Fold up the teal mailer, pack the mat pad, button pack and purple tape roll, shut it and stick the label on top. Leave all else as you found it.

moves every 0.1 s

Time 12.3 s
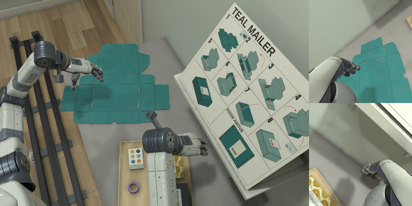C556 R527715349500600500591500540096t515488623i521606624m504606625r487607622l472604602e506698261 L432719424500600500408500460096t515512623i521394624m504394625r487393622l472396602e354730411

hold
B500503502
B500511507
B500523514
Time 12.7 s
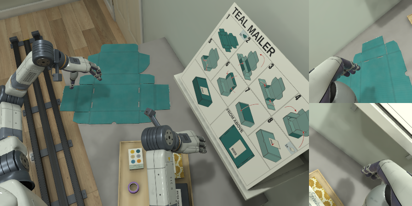C556 R525715353500600500591500542096t515488623i521606624m504606625r487607622l472604602e505698264 L430718427500600500409500458096t515512623i521394624m504394625r487393622l472396602e352730413

B501534520
B502544526
B502552531
B504558535
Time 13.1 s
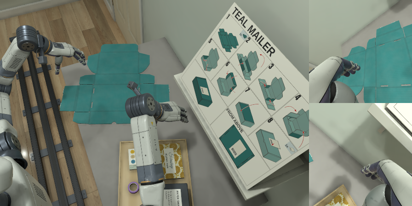C556 R510716384500600500587500549096t515488623i521606624m504606625r487607622l472604602e498698290 L408719449500600500413500451096t515512623i521394624m504394625r487393622l472396602e334730426

B507562537
B508564538
B509563538
B512561537
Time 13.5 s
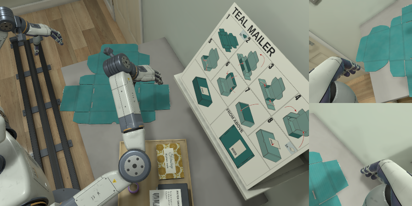C556 R487716425500600500581500559096t515488623i521606624m504606625r487607622l472604602e487698329 L379719478500600500419500441096t515512623i521394624m504394625r487393622l472396602e308730446

B513556534
B512550531
B511541526
B510533521
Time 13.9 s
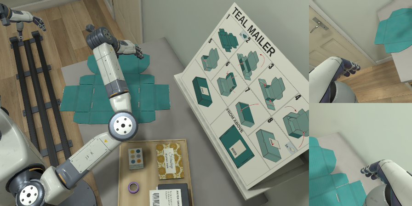C556 R468716455500600500575500566096t515488623i521606624m504606625r487607622l472604602e476698362 L356719498500600500425500434096t515512623i521394624m504394625r487393622l472396602e287730461

B507522514
B504511507
hold
hold
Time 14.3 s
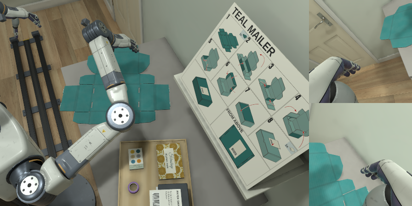C556 R465716461500600500574500568096t515488623i521606624m504606625r487607622l472604602e473698371 L351719502500600500426500433096t515512623i521394624m504394625r487393622l472396602e281730465

hold
hold
hold
hold
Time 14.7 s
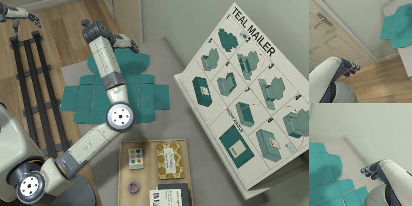C556 R465716461500600500574500568096t515488623i521606624m504606625r487607622l472604602e473698371 L351719502500600500426500433096t515512623i521394624m504394625r487393622l472396602e281730465

hold
hold
hold
hold
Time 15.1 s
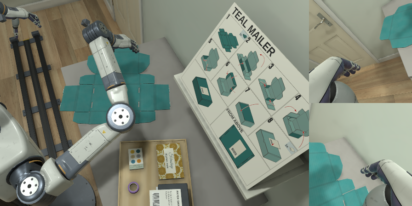C556 R465716461500600500574500568096t515488623i521606624m504606625r487607622l472604602e473698371 L351719502500600500426500433096t515512623i521394624m504394625r487393622l472396602e281730465

R500497500 L500497500
R500492500e500492500 L500492500e500492500
R500486500e500486500 L500486500e500486500
R500481500e500481500 L500481500e500481500
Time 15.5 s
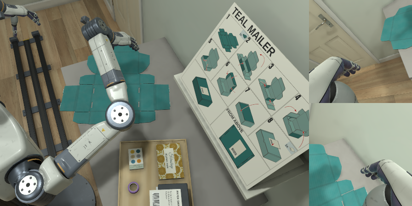C556 R465711461500600500574500568096t515488623i521606624m504606625r487607622l472604602e473695371 L351715502500600500426500433096t515512623i521394624m504394625r487393622l472396602e281727465

R500477499e500479500 L500477500e500477500
R500473500e499475500 L500473500e499473500
R500474500e499475500 L500474500e499474500
R500479500e500478500 L500478500e500478500
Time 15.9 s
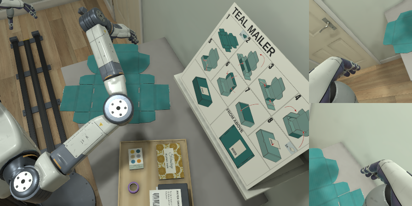C556 R465701461500600500574500568096t515488623i521606624m504606625r487607622l472604602e473685371 L351704502500600500426500433096t515512623i521394624m504394625r487393622l472396602e281716465

R500478500e500478500 L500478500e500478500
R500479500e500479500 L500479500e500480500
R500479500e500480500 L500480500e500480500
R500479500e500480500 L500480500e500480500
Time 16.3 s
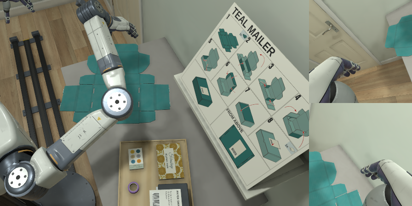C556 R465692461500600500574500568096t515488623i521606624m504606625r487607622l472604602e473677371 L351696502500600500426500433096t515512623i521394624m504394625r487393622l472396602e281708465

R500479500e500479500 L500480500e500480500
R500480500e500480500 L500480500e500480500
R500482500e500481500 L500481500e500481500
R500482500e500481500 L500481500e500481500
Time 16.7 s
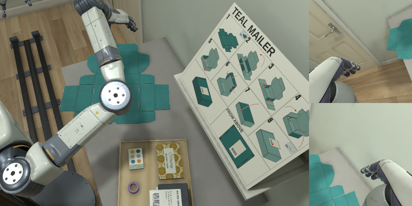C556 R465684461500600500574500568096t515488623i521606624m504606625r487607622l472604602e473668371 L351687502500600500426500433096t515512623i521394624m504394625r487393622l472396602e281699465

R500482500e500481500 L500482500e500482500
R500482500e500482500 L500482500e500482500
R500482500e500483500 L500483500e500483500
R500482500e500483500 L500482500e500482500
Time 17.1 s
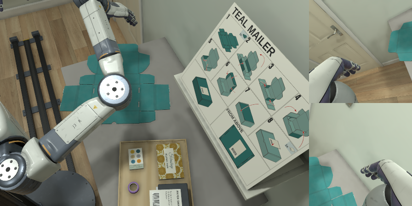C556 R465677461500600500574500568096t515488623i521606624m504606625r487607622l472604602e473661371 L351680502500600500426500433096t515512623i521394624m504394625r487393622l472396602e281692465

R500482500e500482500 L500482500e500482500
R500483500e500482500 L500482500e500483500
R500483500e501483500 L500483500e500484500
R500482500e501481500 L500482500e501482500
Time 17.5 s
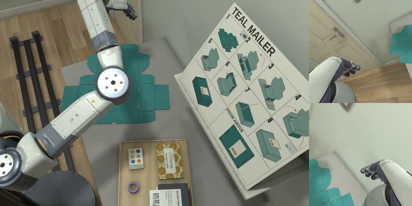C556 R465670461500600500574500568096t515488623i521606624m504606625r487607622l472604602e473654371 L351673502500600500426500433096t515512623i521394624m504394625r487393622l472396602e281685465

R500483500e501481499 L500484500e501484499
R500487500e501484499 L500487500e501488499
R500493500 L500493500
hold
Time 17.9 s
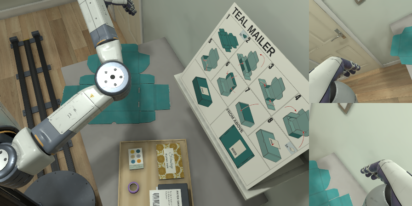C556 R465665461500600500574500568096t515488623i521606624m504606625r487607622l472604602e473647371 L351669502500600500426500433096t515512623i521394624m504394625r487393622l472396602e281680465

hold
hold
hold
R500502499500499500500 L501502499
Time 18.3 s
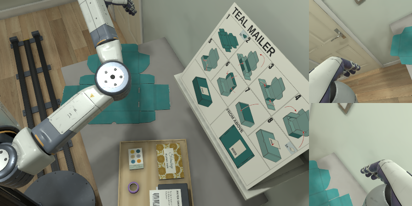C556 R465665461500600500574500568096t515488623i521606624m504606625r487607622l472604602e473648371 L351669502500600500426500433096t515512623i521394624m504394625r487393622l472396602e281680465

R503515495500496500500 L509518495500501500500
R507529490500492500500 L518536490500502500500
R509538487500490500500 L524546488500503500500
R509539486500489500500 L525548487500503500500
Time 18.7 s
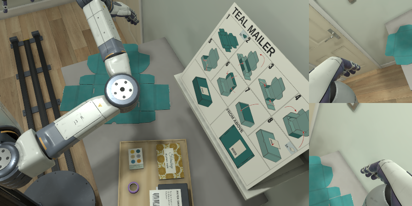C556 R467677457500600500566500575096t515488623i521606624m504606625r487607622l472604602e479655366 L359683498500600500424500435096t515512623i521394624m504394625r487393622l472396602e283689463

R508538486500489500500 L524547487
R507537486500489500500e516524476 L523547487500502500500
R507537487500489501500 L522547488500503500500
R507538487500489501500 L523547488500503500500
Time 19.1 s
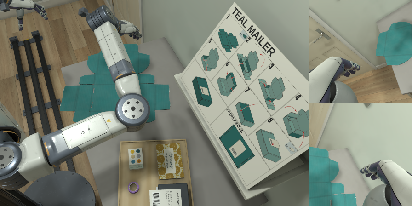C556 R470692451500600500553500585096t515488623i521606624m504606625r487607622l472604602e485665356 L368702493500600500422500437096t515512623i521394624m504394625r487393622l472396602e284699459

R508539486500490500500 L525545487500503500500
R508538486500490500500 L526544485500503500500
R508537486500489500500 L527541483
R508537487500489500500e506518477 L528538483500502499500
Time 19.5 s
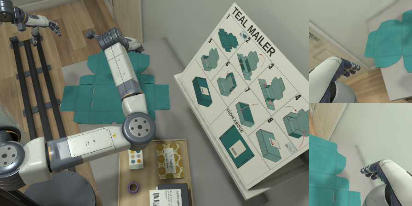C556 R474708446500600500539500592096t515488623i521606624m504606625r487607622l472604602e489676347 L379720487499600500420499440096t515512623i521394624m504394625r487393622l472396602e285705457

R508538487500489500500e505517477 L530535481500503499500
R508539487500490501500e504518476 L532534479500503500500
R507539486500490501500 L534531478500503500500
R508538486500489500500 L536528477500503499500
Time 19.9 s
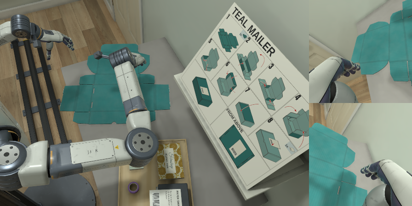C556 R477724440500600500525500597096t515488623i521606624m504606625r487607622l472604602e490683337 L392734479500600500417499444096t515512623i521394624m504394625r487393622l472396602e293713457

R508538486500489500500 L537525475500503499500
R508538486500489500500 L539524472500503500500
R508538487500490500500 L540522472501503500500
R508537487501490500500 L540521472501503500500
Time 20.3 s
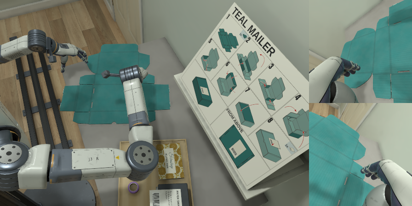C556 R480740435500600500510500599096t515488623i521606624m504606625r487607622l472604602e490690330 L408743468500600500415500447096t515512623i521394624m504394625r487393622l472396602e308724455

R507537488501490500500 L541520471500503499500
R506536489500491500500e498510490 L539520472500503499500
R504534492500494500500e497509494 L533523476500503500500
R503531495500496500500 L525526482
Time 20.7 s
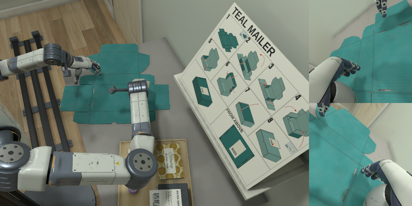C556 R482754431500600500499500600096t515488623i521606624m504606625r487607622l472604602e489695325 L423752457500600500413500451096t515512623i521394624m504394625r487393622l472396602e323732451

R501529497 L514530490
R500525499 L505531496
R500516500 L500521499
L499508500500501499500
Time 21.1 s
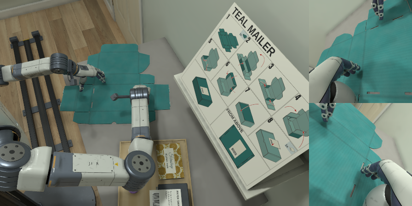C556 R482763430500600500498500600096t515488623i521606624m504606625r487607622l472604602e487699326 L426762455500600500413500451096t515512623i521394624m504394625r487393622l472396602e324735446

hold
L500500501500500500500
L500500500
hold
R501504500 L501503500
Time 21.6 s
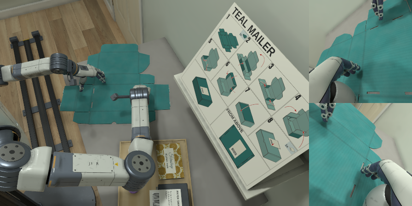C556 R482763430500600500498500600096t515488623i521606624m504606625r487607622l472604602e487699326 L426762455500600500413500451096t515512623i521394624m504394625r487393622l472396602e324735446

R503510501 L503510501
R503514501 L503514501
R502513501 L502513501
R500509500 L500509500
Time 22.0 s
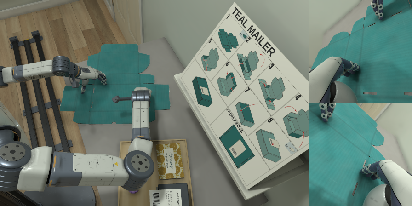C556 R483767431500600500498500600096t515488623i521606624m504606625r487607622l472604602e486701326 L427767456500600500413500451096t515512623i521394624m504394625r487393622l472396602e324736445

hold
hold
R500502500
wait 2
R500502500 L500502500
R500503500
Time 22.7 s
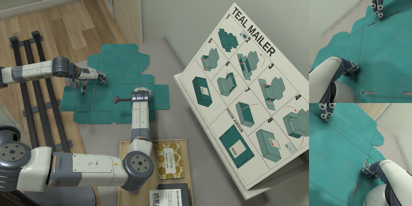C556 R483768431500600501498499600096t515488623i521606624m504606625r487607622l472604602e486701326 L426768456500600500413501451096t515512623i521394624m504393625r487393622l472396602e323736445

R500504500 L501503500m501501501
R500505499 L501504502m501502501
R498505497499504500500m501500501 L502504507499505501500
R495504494499509501500 L504504512499510501500
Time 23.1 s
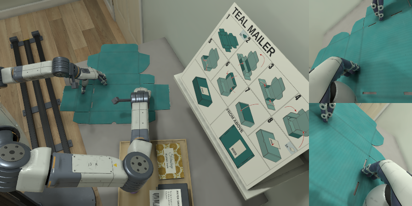C556 R483768430501600502500498600096t515488623i521606624m504608625r487607622l472604602e486702326 L427768456501600501412501453096t515512623i521394624m504395625r487393622l472396602e323736445

R493504493498512501500 L506504516499512501500
R492504492498513501500 L506504518499512501500m500496500
R492504492498513500500m501494501 L506504517499512501500m499495500
R492504492498512500500m500493501 L506504516500512502500m498494500
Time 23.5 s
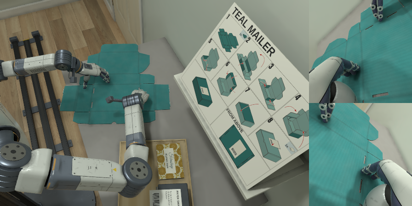C556 R480768428500600501517499599096t515488623i521606624m505611625r487607622l472604602e485705322 L429768462502600500405502469096t515512623i521394624m505397625r487393622l472396602e323731451

R491504493498512500500m500492501 L507504516500512502500
R491504493499512501500m500492502e497507497 L508504516499512501500m498495500
R490504494499513501500m500492502 L508504516499512501500
R490504494498513501500t501499500m500492502 L509504515499512502500
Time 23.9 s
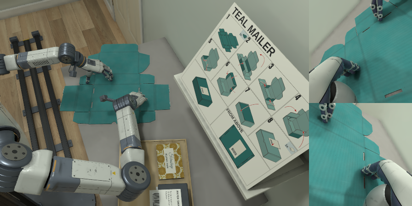C556 R476768425500600502533498594096t515488623i521606624m505609625r487607622l472604602e483708320 L432768468502600501401502485096t515512623i521394624m504393625r487393622l472396602e326728457

R489504494498513501500 L509503514500512502500
R489504494498512501500m500491501 L509504513500512501500
R488504494498512501500t500501500 L510504512500512501500
R488504493498512501500 L511503510499512502500m499499500
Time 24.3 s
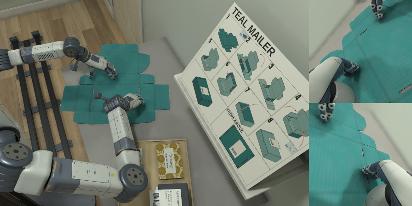C556 R471768423500600501549499587096t515488623i521606624m504606625r487607622l472604602e481712320 L435768473502600501400502503096t515512623i521394624m504392625r487393622l472396602e330724460

R489504493498513501500m500493502 L512503508499512502500
R489504493498513501500 L513504508500512501500m499500500
R488504493498512501500 L513504507500512501500
R489505494499511501500 L512503506500512502500
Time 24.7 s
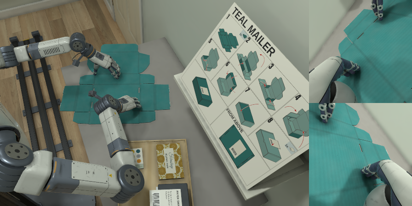C556 R467768420501600501563498578096t515488623i521606624m504606625r487607622l472604602e478716321 L440768476502600500402502519096t515512623i521394624m503394625r487393622l472396602e337722463

R493505496499508501500 L508503504500508502500
Lm500498500
L502504500
Lm500497500
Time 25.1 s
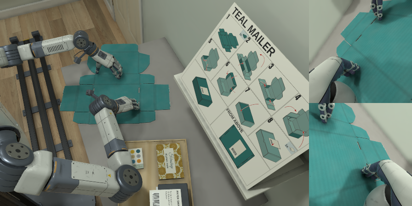C556 R465768420501600502568498573096t515488623i521606624m504607625r487607622l472604602e476718322 L442768477501600500403501526096t515512623i521394624m504395625r487393622l472396602e341721463

Rm499492501
hold
hold
Lm500496500
hold
hold
Lm500496500
hold
hold
Rm500494501
hold
hold
Rm500494502
hold
Lm501497500
hold
hold
Rm500494501
hold
Lm500498501
hold
Rm500495501
Lm500498500
hold
hold
hold
Lm500499499
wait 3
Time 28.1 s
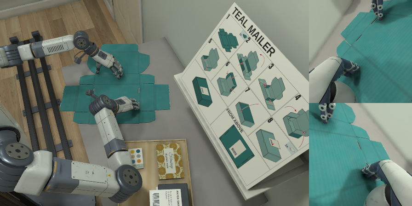C556 R465768420501600502568498573096t515488623i521606624m504606625r487607622l472604602e476718322 L442768477501600500403501526096t515512623i521394624m504393625r487393622l472396602e341721463

hold
Rm500495500
Lm500500501
hold
Rm499495501
hold
Rm499495502
hold
hold
Lm501500501
hold
hold
Rm500495502
hold
hold
Rm500495501
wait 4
Lm500501500
hold
hold
Rm500496500
hold
hold
R500504499
hold
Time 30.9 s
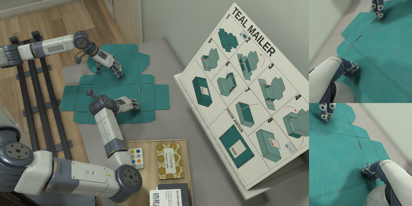C556 R465768420501600502568498573096t515488623i521606624m504607625r487607622l472604602e476718322 L442768477502600500403501526096t515512623i521394624m504393625r487393622l472396602e341721463

Rm500495502
hold
hold
hold
hold
hold
hold
hold
hold
hold
hold
hold
Lm501501501
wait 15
Rm499495501
hold
hold
Lm500501501
hold
Rm500495501
Lm500501500
hold
hold
hold
hold
hold
hold
hold
hold
R506493503498500501500 L497492494
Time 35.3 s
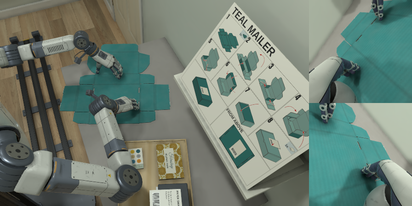C556 R465768420501600501568498573096t515488623i521606624m504606625r487607622l472604602e476718322 L442768477501600500403501526096t515512623i521394624m504394625r487393622l472396602e341721463

R512482508498499501500e509487508 L494482486
R519478516498494501500m500499500 L491479477500499500500
R523484519497489500500m500503499 L486484468500498498500m500499500
R527491523497485499500m500504499 L483490460499497497500
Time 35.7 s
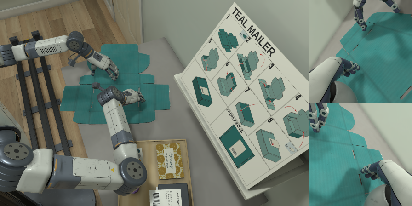C556 R473761426501600498560501580096t515488623i521606624m504604626r487607622l472604602e480712326 L437760466502600500403502524096t515512623i521394624m504394626r487393622l472396602e335721463

R531495525497483499500 L481495456499497496500
R533498526497481499500 L481497453499496496500
R533498527497481498500 L480498453499496496500
R531498527497481498500 L480497453498496496500
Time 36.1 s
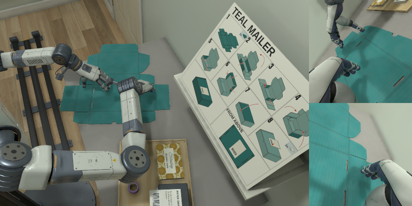C556 R486760437504600493537505593096t515488623i521606624m504606625r487607622l472604602e483706333 L430759447508600500402508519096t515512623i521394624m504394626r487393622l472396602e323725459

R531497526497481498500e503481526 L479497453498496496500
R532497526498481498500 L480497452499497496500
R532497526498481498500 L481498453499497496500
R530499524498482499500 L481499456499497496500
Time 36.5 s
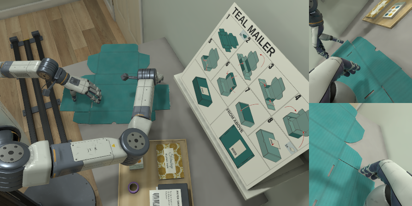C556 R499759447508599491511508599096t515488623i521606624m504606625r487607622l472604602e483699345 L422758428514599499402514513096t515512623i521394624m504394626r487393622l472396602e314730451

R527502522497483498500 L483503461499497496500
R518511514498489498500 L489511474
R509518507499494499500 L495518488499499499500
R504516501 L499514497
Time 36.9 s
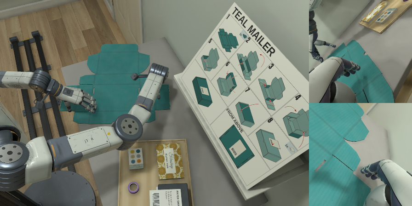C556 R505763452510599489498511599096t515488623i521606624m504606625r487607622l472604602e477698357 L418762419517598498402518510096t515512623i521394624m504394626r487393622l472396602e308734443

R501507500
hold
L500500500
hold
